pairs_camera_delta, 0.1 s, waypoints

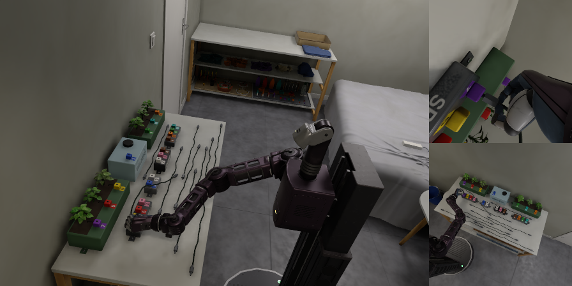R -334 294 1261, -69 -30 66, -72 34 -60, 0, tips 13 29 90, 16 43 92, 5 38 53, -9 36 47, -18 35 42. Base. Camera 1075, 12 -82 -57

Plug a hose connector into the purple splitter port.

position x=+1 y=+7 z=+6 rotation rx=+0.1 ry=+0.5 rz=-0.5 grip=+1 thumb thumb_x=+4 thumb_y=+16 thumb_z=-8 index index_x=+4 index_y=-17 index_z=-13 ring ring_x=+0 ring_y=+0 ring_z=+0 little little_x=+1 little_y=-1 little_z=+1 | base forward=+0 left=+0 turn_left=+0.0
